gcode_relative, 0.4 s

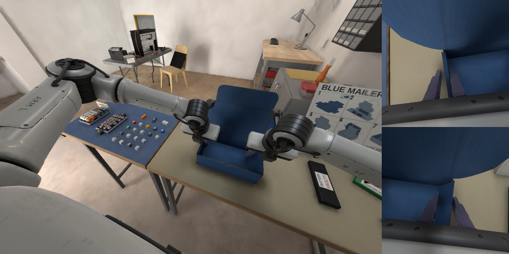R 531 -88 40, 41 2 -91, 3 -100 -1, 40. L 525 132 31, 41 0 -91, 1 -100 0, 22. Base. Camera 147 32 473, 68 29 -67, 40 -92 0

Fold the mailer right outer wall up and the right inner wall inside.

T1 G91 G1 X0.4 Y-0.6 Z0.1 A0.0 B-0.1 C0.1 S0.1
T2 G91 G1 X-5.6 Y-0.2 Z17.7 A-0.1 B-0.1 C1.1 S21.8
